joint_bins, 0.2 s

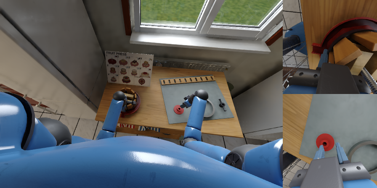R joints 16 5 92 9 -92 -60, 478 -292 90, 12 13 -98, 70 -71 -1, 40. L joints -5 -7 100 0 -94 90, 391 187 60, -1 0 -100, 100 -9 -1, 18. Torso joints 783. Base. Camera 94 7 910, 47 6 -88, 12 -99 0

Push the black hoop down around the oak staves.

150 132 118 126 132 116 109 128 128 128 128 128 128 44 128 128 128 128
